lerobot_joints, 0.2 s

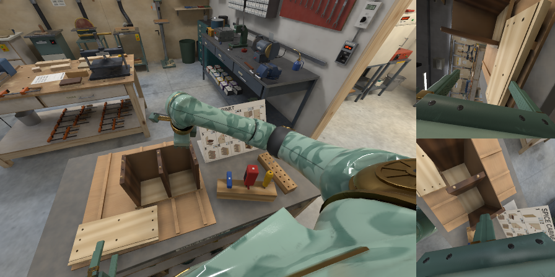R joints 50 30 -52 107 84 -125 33, 488 -159 1199, 36 -1 -93, 84 -43 33, 0. L joints 16 40 -89 81 -65 -72 69, 354 204 959, 96 -25 -16, -15 4 -99, 110. Torso joints 587. Base. Head -30 45. Camera 85 -41 1628, 61 -35 -71, -50 -87 0
{"right_j1.pos": 50.2, "right_j2.pos": 30.0, "right_j3.pos": -51.7, "right_j4.pos": 106.6, "right_j5.pos": 84.5, "right_j6.pos": -124.6, "right_j7.pos": 32.6, "right_grip.pos": 0, "left_j1.pos": 15.6, "left_j2.pos": 40.3, "left_j3.pos": -89.3, "left_j4.pos": 80.8, "left_j5.pos": -65.4, "left_j6.pos": -72.3, "left_j7.pos": 69.1, "left_grip.pos": 100, "t1.pos": 587.4, "forward.pos": 0.0, "left.pos": 0.0, "turn_left.pos": 0.0, "pan.pos": -30.1, "tilt.pos": 45.0}

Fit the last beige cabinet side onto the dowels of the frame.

{"right_j1.pos": 50.2, "right_j2.pos": 30.0, "right_j3.pos": -51.7, "right_j4.pos": 106.6, "right_j5.pos": 84.4, "right_j6.pos": -124.6, "right_j7.pos": 32.6, "right_grip.pos": 0, "left_j1.pos": 15.5, "left_j2.pos": 38.3, "left_j3.pos": -89.4, "left_j4.pos": 76.9, "left_j5.pos": -66.3, "left_j6.pos": -71.9, "left_j7.pos": 70.8, "left_grip.pos": 100, "t1.pos": 587.4, "forward.pos": 0.0, "left.pos": -0.1, "turn_left.pos": 0.0, "pan.pos": -29.9, "tilt.pos": 45.0}
